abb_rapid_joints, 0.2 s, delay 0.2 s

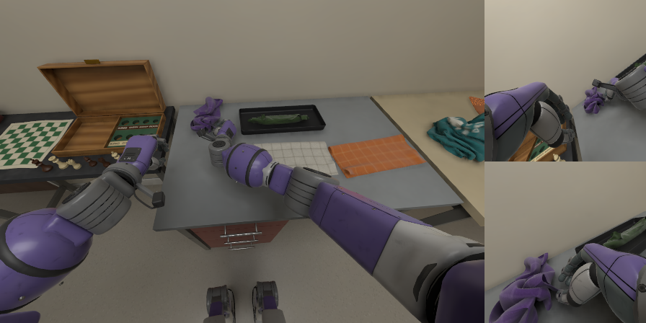R joints 70 0 -70 53 -31 -54 150, 685 55 820, 68 45 -57, 64 -74 18, 15, tips 15 32 125, 23 62 126, 6 62 125, -10 40 66. L joints 25 56 -27 141 -10 -61 61, 458 198 942, 53 0 -85, -85 7 -52, 17, tips 15 -31 124, 24 -62 125, 6 -63 125, -10 -40 66. Torso joints 438. Base. Head -5 55. Camera 156 -6 1310, 57 -5 -82, -9 -100 0
T_ROB_R: MoveAbsJ [70.1,-0.3,-70.0,52.9,-31.5,-53.8,150.4], vmax, fine, tool0;
T_ROB_R: g_MoveTo 14.9;
T_ROB_R: Set_thumb [15.0,32.0,124.7];
T_ROB_R: Set_index [23.4,61.5,125.7];
T_ROB_R: Set_middle [5.9,62.3,125.2];
T_ROB_R: Set_ring [-9.8,39.8,66.0];
T_ROB_L: MoveAbsJ [24.6,55.7,-27.1,141.3,-9.5,-61.4,60.5], vmax, fine, tool0;
T_ROB_L: g_MoveTo 16.5;
T_ROB_L: Set_thumb [15.0,-31.0,124.0];
T_ROB_L: Set_index [23.9,-62.1,125.0];
T_ROB_L: Set_middle [6.0,-62.9,124.8];
T_ROB_L: Set_ring [-9.8,-40.4,65.6];
Set_torso [437.8];
Set_base [0.0,0.0,0.0];
Set_head [-4.9,54.9];

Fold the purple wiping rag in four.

T_ROB_R: MoveAbsJ [71.3,1.3,-69.3,57.7,-30.1,-56.1,147.8], vmax, fine, tool0;
T_ROB_R: Set_thumb [14.9,31.6,124.7];
T_ROB_R: Set_middle [6.0,62.8,125.3];
T_ROB_R: Set_ring [-9.8,39.8,66.1];
T_ROB_L: MoveAbsJ [26.8,56.5,-26.2,143.4,-7.5,-63.4,60.0], vmax, fine, tool0;
T_ROB_L: g_MoveTo 16.9;
T_ROB_L: Set_thumb [15.4,-30.2,124.2];
T_ROB_L: Set_index [23.9,-62.0,125.0];
T_ROB_L: Set_ring [-9.8,-40.6,65.2];
Set_torso [425.0];
Set_base [0.0,-0.2,0.0];
